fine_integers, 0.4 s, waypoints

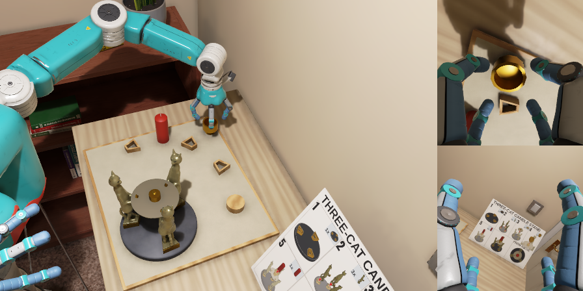R 404 -172 483, 74 67 -7, 63 -73 -25, 126, tips 0 -73 123, 72 0 123, 0 72 123, -72 0 123. L 468 551 80, 0 1 -100, 97 23 0, 66, tips 0 39 123, 40 0 123, 0 -40 123, -39 0 123. Base. Camera 674 -409 1024, -12 66 -74, 98 21 2
40397,-17211,48285,-18662,-4589,-15794,12610,0,-7255,12322,7237,0,12328,0,7237,12328,-7237,0,12328,46797,55118,7960,-19406,-24652,-52,6562,0,3939,12344,3954,0,12293,0,-3963,12308,-3946,0,12290,0,0,0

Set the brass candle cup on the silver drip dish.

40408,-17199,48272,-18657,-4593,-15799,12610,0,-7253,12323,7235,0,12329,0,7235,12329,-7235,0,12329,46508,55148,4612,-19429,-24637,-50,6545,0,3892,12337,3966,0,12287,0,-3885,12298,-3975,0,12292,1,0,0
